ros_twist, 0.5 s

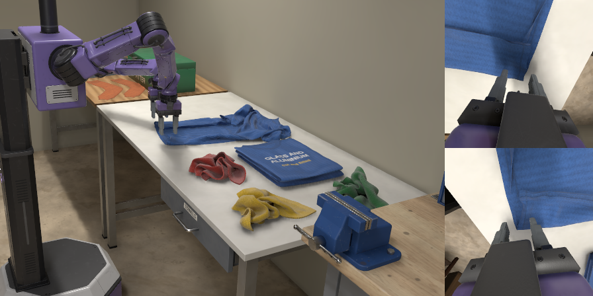R 451 -151 855, 0 0 -100, 99 -15 0, 46. L 496 52 856, 0 0 -100, -99 14 0, 47. Base. Camera -290 -1903 1546, 46 81 -37, 88 -48 5

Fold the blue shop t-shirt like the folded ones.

right_twist: {linear: {x: 0.035, y: 0.002, z: -0.046}, angular: {x: -0.01, y: -0.01, z: -0.04}}
right_gripper: {position: 0.039}
left_twist: {linear: {x: 0.016, y: 0.003, z: -0.048}, angular: {x: 0.02, y: -0.01, z: -0.07}}
left_gripper: {position: 0.040}
cmd_vel: {linear: {x: 0.000, y: 0.000}, angular: {z: 0.000}}
